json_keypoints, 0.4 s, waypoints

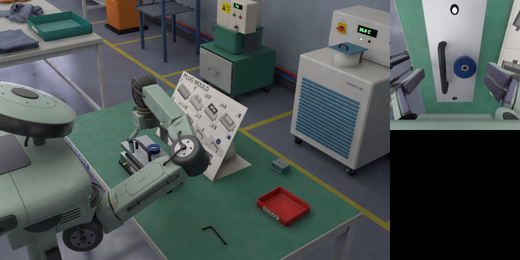R 584 265 121, 1 0 -100, 100 -1 1, 120. Base. Camera -38 -960 984, 48 72 -50, 83 -56 0
{"arm": {"points": [583.1, 265.8, 241.2, 513.9, 265.8, 120.8, 653.8, 264.8, 121.6]}, "base": [0.0, 0.0, 0.000]}

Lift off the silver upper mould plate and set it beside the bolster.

{"arm": {"points": [584.0, 266.7, 200.2, 513.8, 267.3, 80.3, 653.8, 266.3, 80.1]}, "base": [0.1, 0.1, 0.001]}
